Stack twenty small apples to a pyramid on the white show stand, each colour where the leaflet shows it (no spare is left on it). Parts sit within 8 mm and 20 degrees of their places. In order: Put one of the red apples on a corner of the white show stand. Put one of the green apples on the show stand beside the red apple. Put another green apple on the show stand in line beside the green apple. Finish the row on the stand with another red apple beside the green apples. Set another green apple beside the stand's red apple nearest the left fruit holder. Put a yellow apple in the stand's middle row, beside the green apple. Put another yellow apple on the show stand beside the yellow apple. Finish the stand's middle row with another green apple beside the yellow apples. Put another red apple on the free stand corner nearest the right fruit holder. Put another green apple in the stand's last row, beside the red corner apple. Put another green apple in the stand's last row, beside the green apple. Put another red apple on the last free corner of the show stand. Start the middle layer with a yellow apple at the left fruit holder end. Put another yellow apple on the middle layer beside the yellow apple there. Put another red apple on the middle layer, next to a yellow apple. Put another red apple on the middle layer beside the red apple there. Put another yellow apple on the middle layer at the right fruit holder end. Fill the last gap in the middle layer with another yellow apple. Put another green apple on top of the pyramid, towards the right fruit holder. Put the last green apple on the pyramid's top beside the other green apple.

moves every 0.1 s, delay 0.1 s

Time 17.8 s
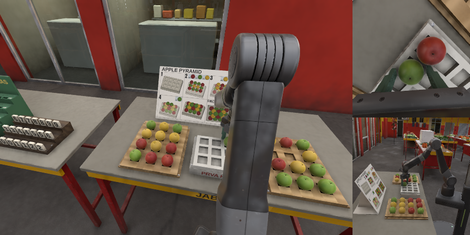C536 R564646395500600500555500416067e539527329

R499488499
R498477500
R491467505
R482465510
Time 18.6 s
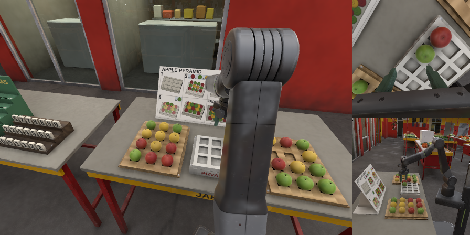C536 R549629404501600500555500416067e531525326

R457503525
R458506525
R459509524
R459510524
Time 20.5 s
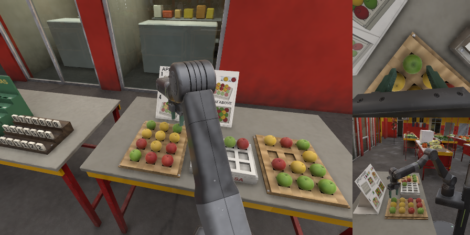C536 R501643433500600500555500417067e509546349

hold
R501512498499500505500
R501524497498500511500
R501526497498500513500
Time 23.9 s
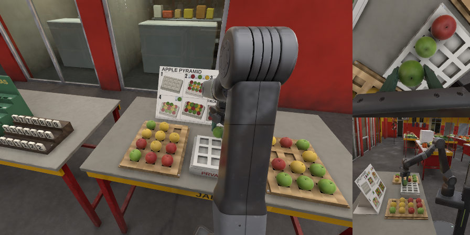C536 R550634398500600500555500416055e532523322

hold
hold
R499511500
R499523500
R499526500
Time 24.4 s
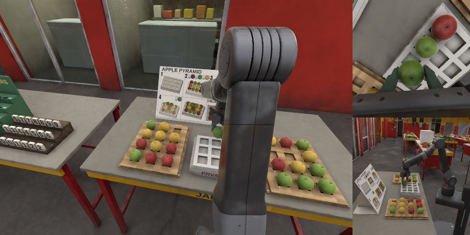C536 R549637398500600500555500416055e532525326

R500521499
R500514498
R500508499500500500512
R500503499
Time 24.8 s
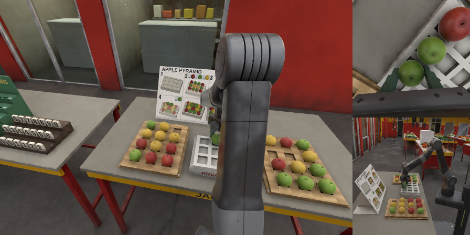C536 R549646398500600500555500416055e532527330

hold
hold
hold
hold
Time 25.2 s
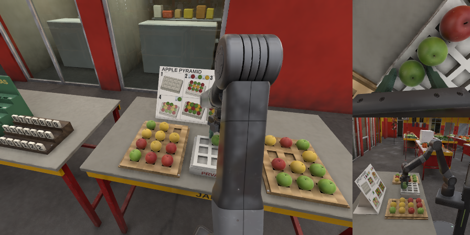C536 R549647398500600500555500416067e532527330

R500498498
R500487498
R498475499
R488465498
R477462497
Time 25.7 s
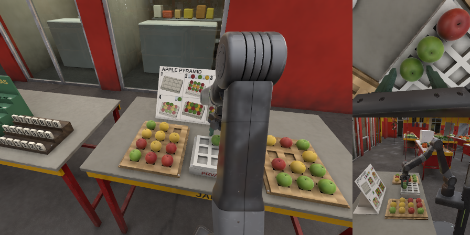C536 R548639398500600500555500416067e531524324

R463472496
R451487496
R446499496
R446506496
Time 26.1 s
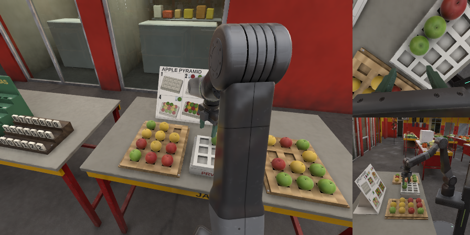C536 R530630397500600500555500416067e524522318

R447511496
R448514495
R452517495
R457519496
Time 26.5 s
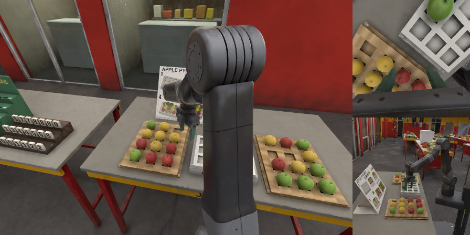C536 R506635396500600500555500416067e515524320

R467519497
R478516498
R490509499
R498502499
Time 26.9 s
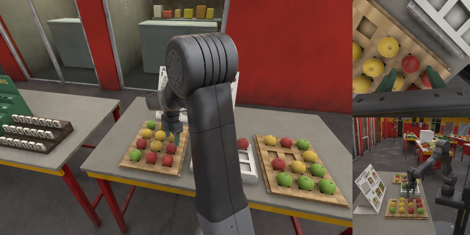C536 R493643395500600500555500416067e509527324

hold
hold
R501512500493500501500
R502524501486500502500
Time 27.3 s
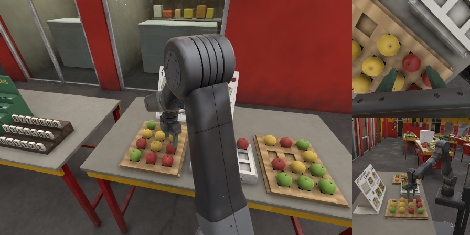C536 R493643395500600499555499416067e508528327

R501526501484500502500
R501520498485500502500
R501513496490499502500
R501508497
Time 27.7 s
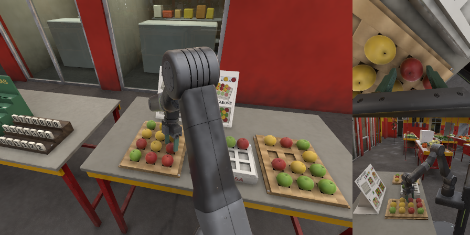C536 R494654395497597476555482419067e506537339

hold
hold
R500499499501500500485
hold
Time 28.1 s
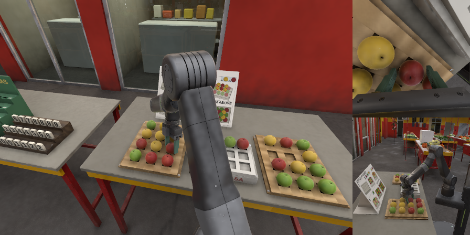C536 R494656394496597475556481419067e506538339

hold
hold
hold
hold
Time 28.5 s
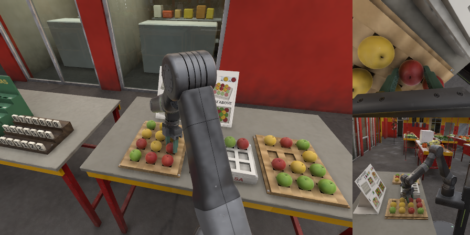C536 R493656394496597475556481419055e506537339

R501498499500501500497
R503489500500501500497
R507478502500500500497
R518472504502500500497
R529470505503500499500
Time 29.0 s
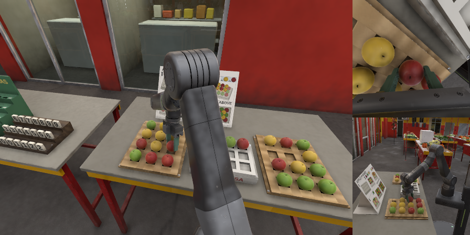C536 R496649395496597475555482419055e510534336

R537472505506500499500
R540476506508500499500
R542479505509499498500
R543482506510499498500
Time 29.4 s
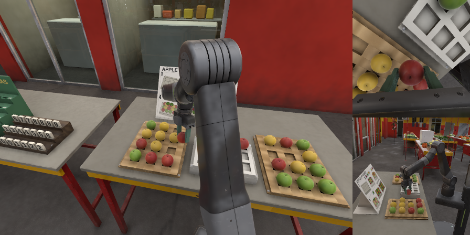C536 R512638398497599485555489417055e518527328

R543485505509500498500
R541488504507501498500
R532495504506500499500
R523501502
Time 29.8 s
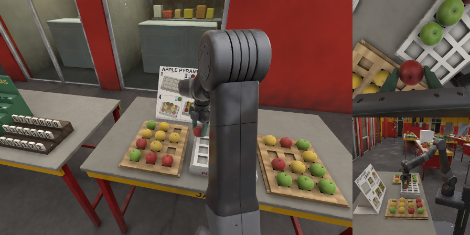C536 R530632401500600498555498416055e525524324

R513502500502500499500
hold
R500499499500500500500
hold
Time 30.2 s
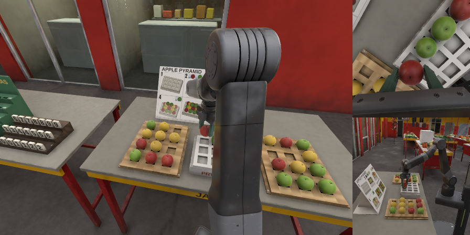C536 R535633401500600500555500417055e526524324

R500501499
R500511498
R500521498
R500524499
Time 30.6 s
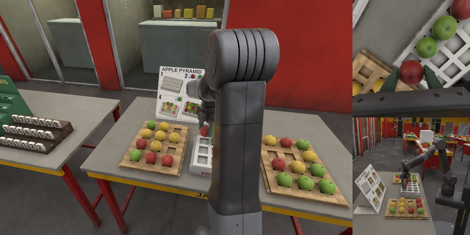C536 R535637401500600500555500417055e526526326

R500521499
R500514499
R500507498500501500512
R501503498
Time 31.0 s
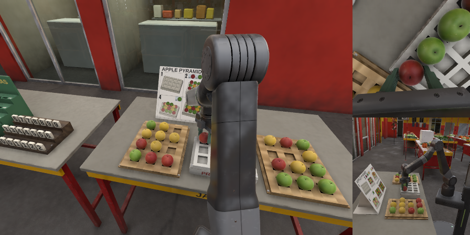C536 R535645401500600500555500417055e526528330

hold
R500500499
hold
hold
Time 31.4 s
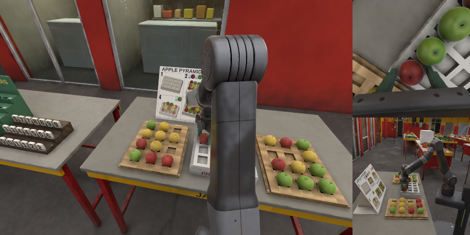C536 R535646401500600500555500416067e526528330

R500497499
R500486499
R498474500
R489467505500500501500
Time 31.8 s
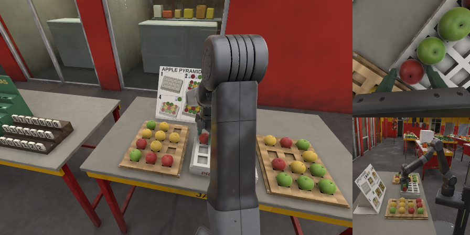C536 R534642401500600500555500416067e526526327

R477465512500500502500
R466474518501500502500
R459485523501500503500
R455495525500500504500
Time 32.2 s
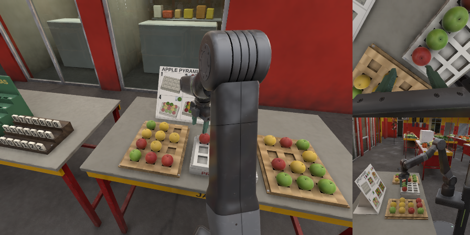C536 R523629408498600501555502416067e521526327

R454500525501500504500
R454504524501500504500
R454506524501500504500
R455508524501500504500
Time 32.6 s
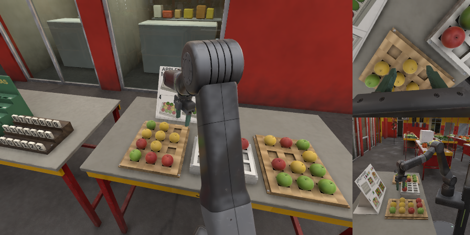C536 R502630420492600501554505416067e513533336

R455510524502500504500
R455512524502500505500
R456513524501500504500
R459514523501500503500
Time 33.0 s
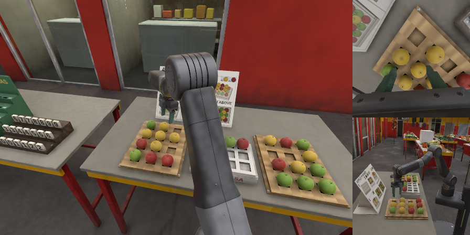C536 R482635431486599502554509416067e504544346

R461515520501500503500
R470514515501500503500
R479513510
R490507505501500501500
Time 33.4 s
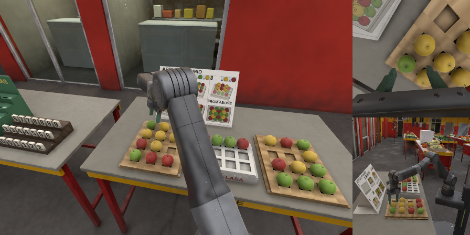C537 R467642439483599503554511416067e497554352

hold
hold
R499511499500500499500
R496524500500500498500
